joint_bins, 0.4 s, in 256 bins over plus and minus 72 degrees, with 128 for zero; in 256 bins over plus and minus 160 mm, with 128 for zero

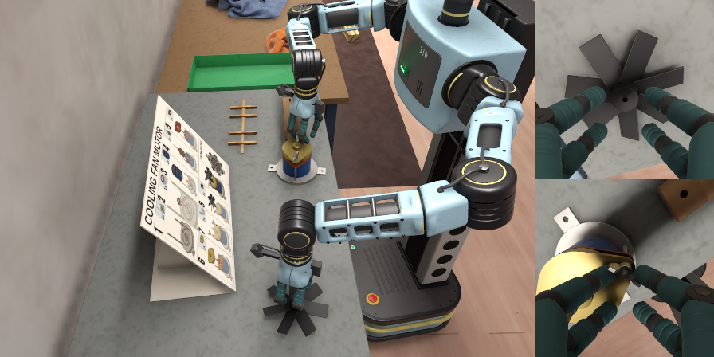R joints 77 25 -80 110 -99 98 40, 389 -30 105, 0 0 -100, -73 -69 0, 15, tips 19 -15 131, 19 16 131, -19 15 131, -19 -15 131. L joints 99 64 -113 80 -84 76 -105, 512 425 63, 0 0 -100, -49 -87 0, 32, tips 19 24 131, 19 -24 131, -19 -24 131, -19 24 131. Torso joints 712. Base. Camera 623 884 866, -10 -70 -70, -99 17 -3

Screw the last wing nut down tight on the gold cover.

132 131 128 132 132 129 76 26 128 128 128 128 128 128 128 128 128 128 128 128 128 128 128 128 128 128 128 73 128 128 128 128 128 128 128 128 128 128 128 128 128 128 128 128
